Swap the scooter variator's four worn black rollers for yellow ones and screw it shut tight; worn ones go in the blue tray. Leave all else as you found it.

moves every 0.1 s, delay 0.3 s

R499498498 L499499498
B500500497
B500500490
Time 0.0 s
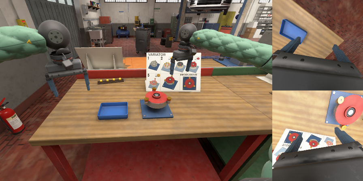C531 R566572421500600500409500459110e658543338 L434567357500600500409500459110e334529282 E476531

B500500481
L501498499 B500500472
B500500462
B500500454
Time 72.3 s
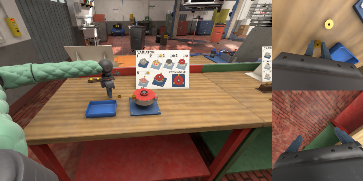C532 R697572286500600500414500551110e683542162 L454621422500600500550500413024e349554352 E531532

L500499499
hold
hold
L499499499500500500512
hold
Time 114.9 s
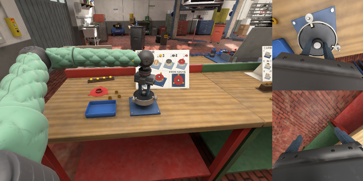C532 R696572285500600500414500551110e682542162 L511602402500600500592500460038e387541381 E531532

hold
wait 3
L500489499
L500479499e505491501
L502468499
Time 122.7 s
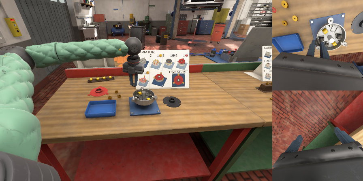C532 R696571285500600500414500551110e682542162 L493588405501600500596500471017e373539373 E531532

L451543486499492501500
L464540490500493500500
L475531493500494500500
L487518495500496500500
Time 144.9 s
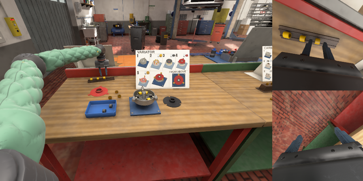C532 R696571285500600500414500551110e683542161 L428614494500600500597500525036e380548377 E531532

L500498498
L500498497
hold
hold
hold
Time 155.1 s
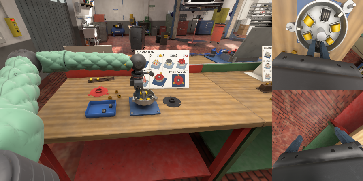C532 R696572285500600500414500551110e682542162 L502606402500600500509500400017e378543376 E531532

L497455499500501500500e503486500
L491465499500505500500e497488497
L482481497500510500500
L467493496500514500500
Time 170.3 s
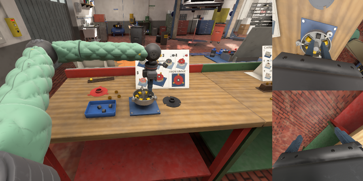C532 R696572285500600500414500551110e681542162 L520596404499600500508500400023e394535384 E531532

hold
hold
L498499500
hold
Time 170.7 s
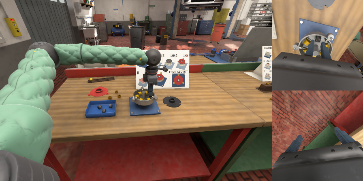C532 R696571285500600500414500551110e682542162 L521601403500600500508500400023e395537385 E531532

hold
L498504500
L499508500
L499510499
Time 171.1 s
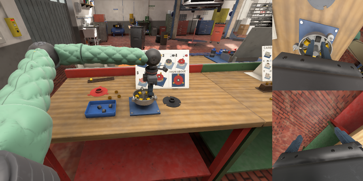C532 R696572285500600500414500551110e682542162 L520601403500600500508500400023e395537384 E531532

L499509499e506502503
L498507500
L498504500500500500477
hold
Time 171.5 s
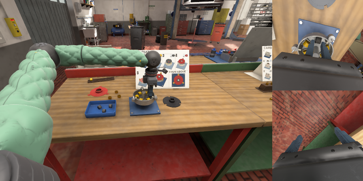C532 R696572285500600500414500551110e682542162 L520603404500600500508500400023e395538385 E531532

hold
hold
hold
hold
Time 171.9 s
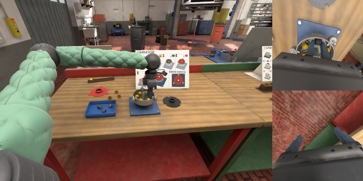C532 R696572285500600500414500551110e682542162 L520607404500600500508500400017e395539385 E531532

L499490499
L499479499
L498464499
L497455499e501483498
L491465498500503500500
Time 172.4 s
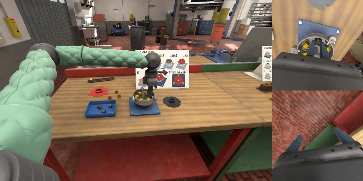C532 R696572285500600500414500551110e682542162 L520604403500600500508500400017e395538385 E531532

L483480497500507500500
L469493494500510500500
L456498492500512500500
L445499489500512500500
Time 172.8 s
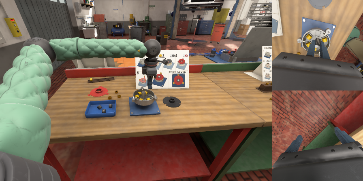C532 R696572285500600500414500551110e682542162 L518589403500600500505500400017e393533383 E531532

L438498487500512500500
L437498486499513500500
L436499486499513500500e451516463
L436500487500512501500
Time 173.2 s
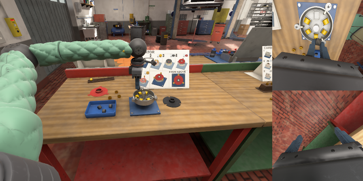C532 R696572285500600500414500551110e682542162 L498588399500600501488501401017e377537375 E531532

L437501487500512501500
L437505487500512500500
L438513487499512500500
L444529488499512501500
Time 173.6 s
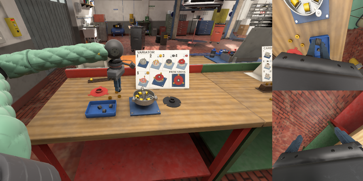C532 R697572286500600500414500551110e683542162 L471588394500600501469501405017e354545357 E531532

L451542490500512501500
L462541492500511501500
L475530494500510500500e488511477
L487518497500506500500e494507489
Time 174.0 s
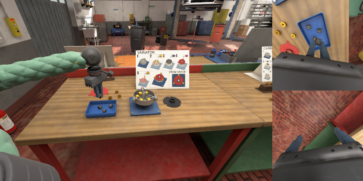C532 R697571286500600500414500551110e683542163 L446598389500600500452500412017e335556335 E531532

L496506499e500502500
L499501499e501499503
hold
hold
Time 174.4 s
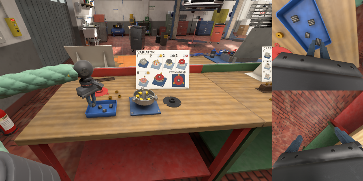C532 R697571286500600500414500551110e683542163 L437610387500600500442500419017e328562323 E531532

hold
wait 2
L501498499
hold
hold
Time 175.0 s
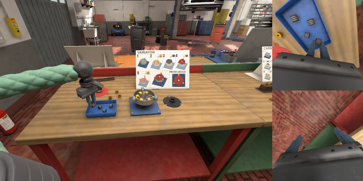C532 R697571286500600500414500551110e683542163 L436610387500600500442500419017e328562322 E531532

L500499499
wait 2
L498507499
L497516498
L498520498
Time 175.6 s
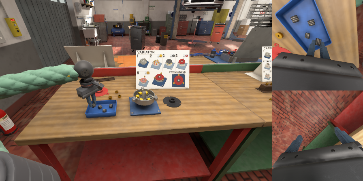C532 R697571286500600500414500551110e683542163 L437610387500600500442500419017e328562323 E531532

L499520499
L500514500
L500507499
L500501499
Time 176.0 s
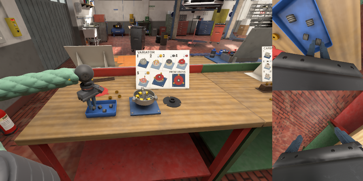C532 R697571286500600500414500551110e683542163 L436616386500600500442500419017e328562322 E531532

hold
hold
L499499499500500500510
hold
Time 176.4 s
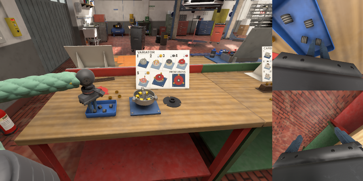C532 R697571286500600500414500551110e683542163 L436620387500600500442500419017e328562322 E531532

hold
hold
L500494499
L500487499
L499477502500502500509
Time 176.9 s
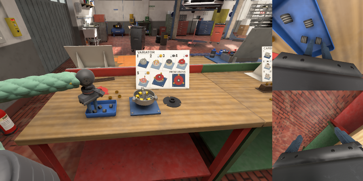C532 R697571286500600500414500551110e683542163 L436620387500600500442500419027e328562322 E531532

L497466507500504500500
L493467517500506500500
L489479530500508500500
L485492542500510500500
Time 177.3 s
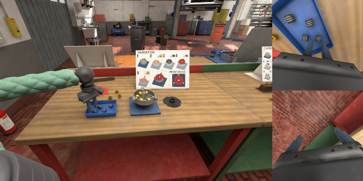C532 R697571286500600500414500551110e683542163 L436617387500600500442500419027e328561322 E531532

L482497551500510500500
L481499554501510500500
L480499556501510500500
L480498556501510501500
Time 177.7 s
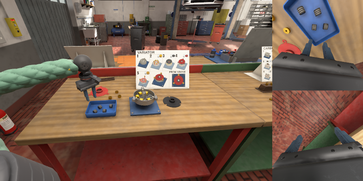C532 R697571286500600500414500551110e683542163 L432606400500600500432500427036e330560326 E531532

L480498558501510501500
L480499557501510500500
L480499556501509500500
Re501499506 L480499556501509501500e524488531
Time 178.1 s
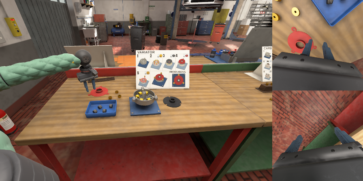C532 R697571286500600500414500551110e683542163 L425606421501600499423500436036e335557334 E531532

L481499555501510501500e526487532
L480497557501510500500e529487533
L480499558501510500500
L482502554502510501500
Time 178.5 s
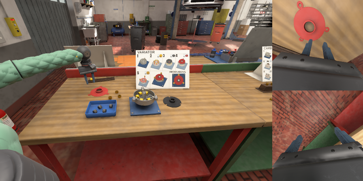C532 R697571286500600500414500551110e683542162 L415606449500600499414500450036e343554345 E531532

L483509550501510501500
L486514540501510501500
L490516526502509501500
L494512514502506501500
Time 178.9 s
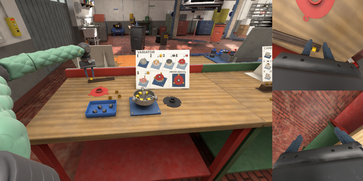C532 R697571286500600500414500551110e683542162 L407607474501600499407500464036e355549358 E531532

L497505505
L500501500
L500500499500500500500
hold
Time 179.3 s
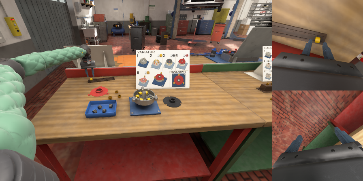C532 R696571285500600500414500551110e683542161 L402613487500600500403500475036e363549365 E531532

L501498499
hold
hold
hold
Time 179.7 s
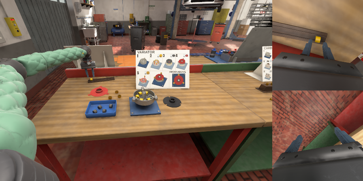C532 R696571285500600500414500551110e683542162 L402614488500600500403500476036e364550366 E531532

L500497497
L500497497
hold
hold
L500506499500498500500
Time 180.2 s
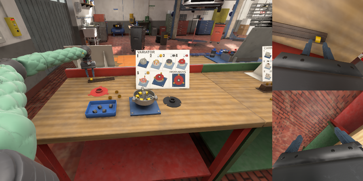C532 R696571285500600500414500551110e683542162 L402614487500600500403500476036e364550366 E531532

L499513498500497500500
L499512498
L500506499500499500464
hold
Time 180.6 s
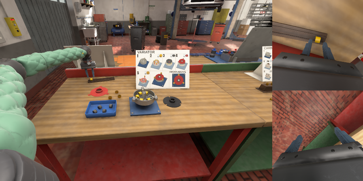C532 R696571285500600500414500551110e683542162 L402615487500600500403500475036e364550366 E531532

hold
hold
L500498498
hold
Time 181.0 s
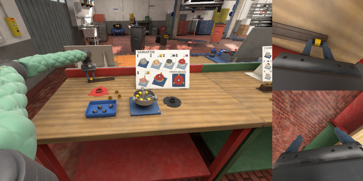C532 R696571285500600500414500551110e683542162 L402619487500600500404500473034e364551366 E531532

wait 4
L501498499
hold
hold
hold
L501490498
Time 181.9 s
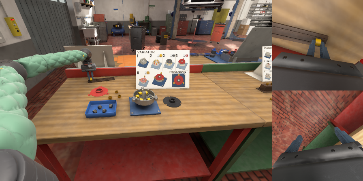C532 R696571285500600500414500551110e683542162 L402619487500600500404500473017e364551366 E531532

L503480496501499500500e504494504
L510463491500494500500e502487500
L520446485500488500500
L532440477500486500500
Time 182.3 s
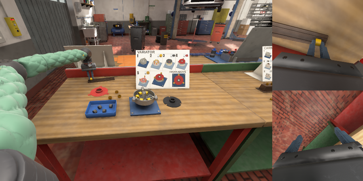C532 R696571285500600500414500551110e683542162 L402617487500600500404500473017e364551366 E531532

L540446470500485500500
L546462466499485500500
L551477463499485500500
L552490463499485500500e505495504
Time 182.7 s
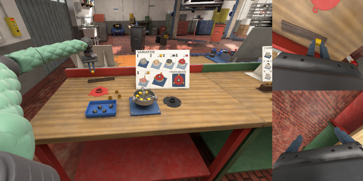C532 R697571285500600500414500551110e683542162 L412596480500600501410500457017e361546364 E531532

L550497464499485499500e507495506
L551499464500485499500e508495506
L551499463500485499500
L552498462500485499500
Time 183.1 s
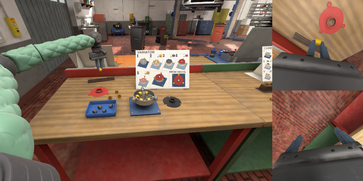C532 R697572286500600500414500551110e683543162 L434588465499600500422500437017e359544362 E531532

L552499462499485500500
L553500462499485500500
L551499464499485499500e520491515
L549499465500485499500e522491516
